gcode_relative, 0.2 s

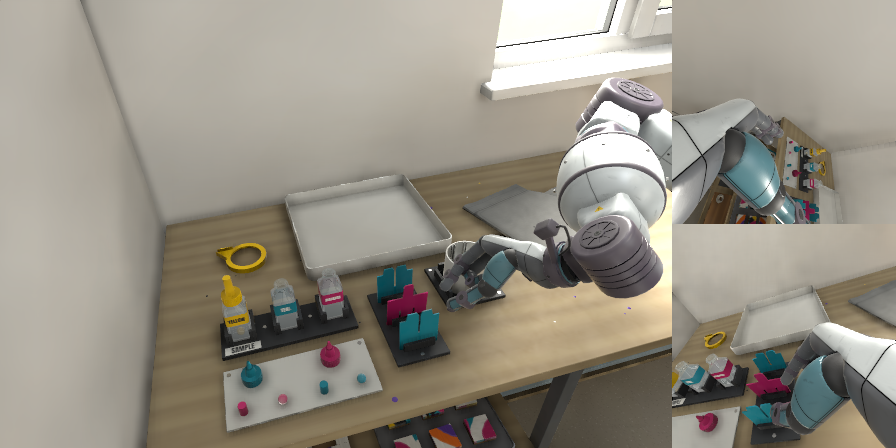R 725 -247 122, 70 19 -68, 12 -98 -14, 16, tips 21 33 153, 23 84 154, 9 55 93. L 618 212 356, 35 -92 -18, -82 -39 43, 119, tips 21 13 152, 30 -130 154, 6 -130 154. Base. Camera 821 304 670, 14 -79 -59, -99 -13 -6

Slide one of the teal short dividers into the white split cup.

T1 G91 G1 X5.1 Y3.5 Z-4.5 A0.3 B0.4 C0.0 S11.9
T1 M100 (thumb) 0.2 4.3 0.0
T1 M100 (index) 0.5 -3.3 0.0
